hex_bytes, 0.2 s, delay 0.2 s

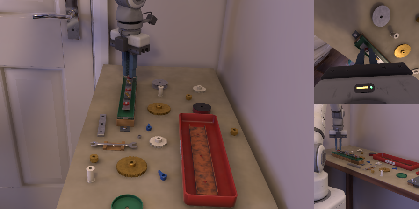R -64 385 930, 0 100 0, 79 0 -61, 13. Base. Camera 444, 2 47 89, 100 -5 0

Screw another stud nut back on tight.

7FA8028098088052C6E19800800800
